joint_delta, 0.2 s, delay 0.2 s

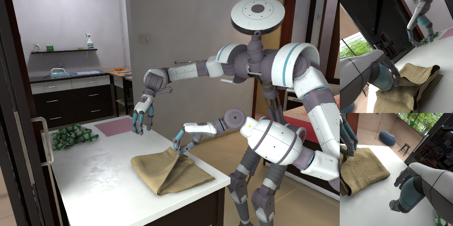R joints 93 61 -68 122 57 -61 37, 687 -182 972, 7 4 -100, 90 43 8, 48, tips 21 23 153, 30 92 154, 6 92 155. L joints 48 43 -35 134 20 -55 33, 640 64 944, 44 -25 -86, -75 42 -51, 0, tips 22 -53 151, 30 -73 155, 6 -66 152. Torso joints 437. Base. Camera 1151 805 1394, -50 -81 -30, -84 54 -3

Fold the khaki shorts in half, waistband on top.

R500500500500500499500500t500500500i500500500m500500500 L417533526511461605504500t501491497i499512496m500500500 B500500500
